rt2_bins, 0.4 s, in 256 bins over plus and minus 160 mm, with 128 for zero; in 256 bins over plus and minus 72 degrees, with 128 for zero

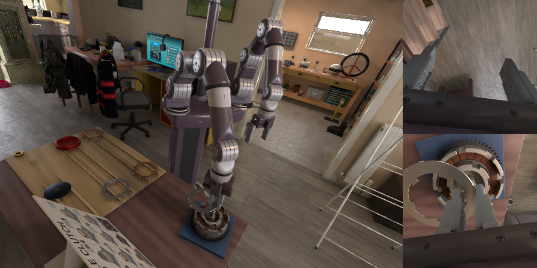R 513 -203 132, 6 4 -100, 77 63 7, 18. L 333 108 238, 0 0 -100, 0 100 0, 94. Base. Camera 841 -518 665, -73 46 -51, 45 88 15

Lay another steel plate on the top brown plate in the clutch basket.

0 156 142 106 128 128 128 254 128 128 128 128 128 128 0 128 128 128
